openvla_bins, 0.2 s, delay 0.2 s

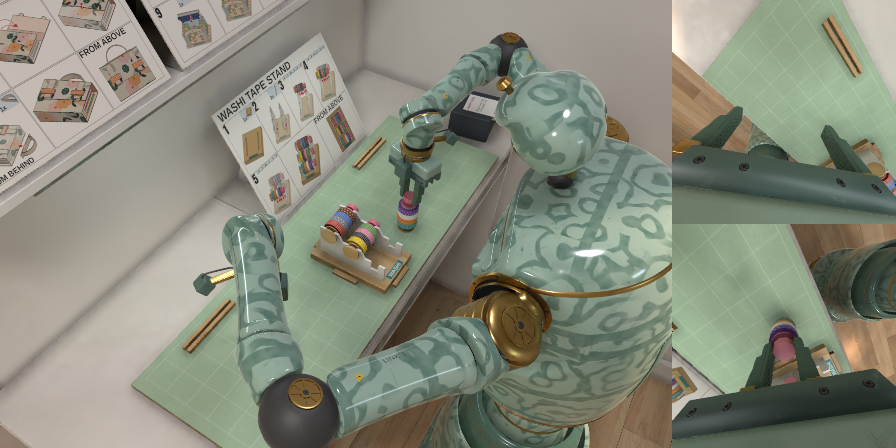R 166 -64 1340, 0 69 73, 64 56 -53, 28. L -123 168 1035, 0 69 73, -4 -72 69, 110. Base. Camera 1048, 0 -68 -73

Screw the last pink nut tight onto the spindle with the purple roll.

128 129 127 130 186 190 0 128 128 128 128 128 128 255 128 128 128
